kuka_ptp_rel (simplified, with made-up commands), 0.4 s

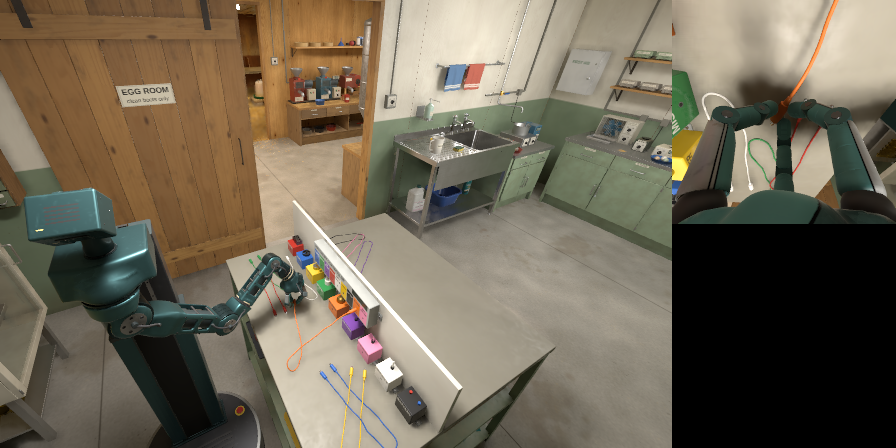R joints -110 38 86 -24 -91 -148, -60 513 918, 0 0 -100, -33 -94 0, 14, tips 0 -17 151, 12 7 150, -12 7 149. Torso joints 644. Base. Camera 814 205 1943, -72 42 -56, 48 87 3

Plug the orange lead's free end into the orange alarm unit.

PTP_REL {A1 5.63, A2 6.08, A3 -13.97, A4 -4.63, A5 3.81, A6 10.79}
GRIP(0.2)
